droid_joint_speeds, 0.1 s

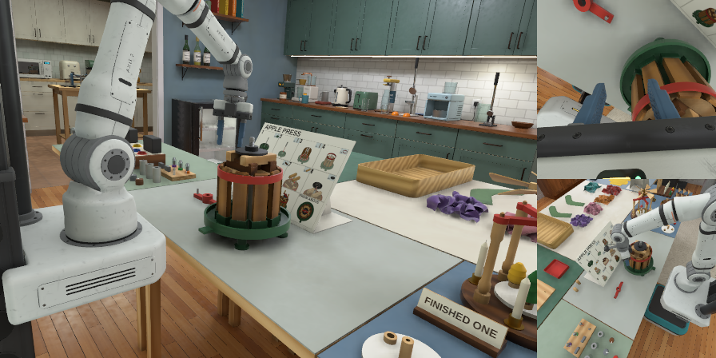R joints -17 13 110 -2 65 -24, 469 122 233, -12 -7 -99, 68 -74 -3, 52. Torso joints 409. Base. Camera -151 -797 428, 63 73 -26, 77 -63 7

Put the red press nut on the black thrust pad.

[-0.36, 0.31, 0.12, 0.06, -0.61, -0.48, 0.53, 0.000, 0.000, 0.000, 0.00]
